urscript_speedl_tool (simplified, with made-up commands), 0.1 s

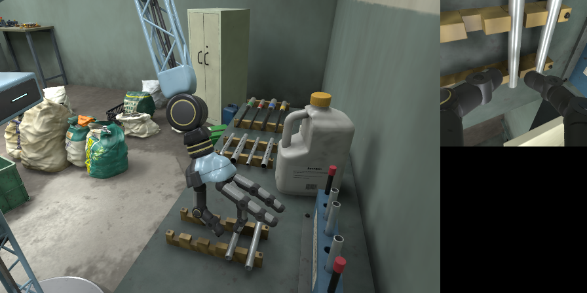R 14 473 467, 32 87 -39, 86 -44 -28, 25, tips 0 -26 176, 30 124 157, 0 23 178, -30 122 159. Camera 1364, 0 49 87, 100 0 0

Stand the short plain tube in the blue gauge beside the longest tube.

speedl(in_tool([0.029, -0.002, 0.075, 0.00, 0.00, 0.00]), a=5)
rq_move(213)
set_thumb([0.000, 0.000, 0.000])
set_index([0.000, 0.000, 0.000])
set_middle([0.000, 0.000, 0.000])
set_ring([0.000, 0.000, 0.000])
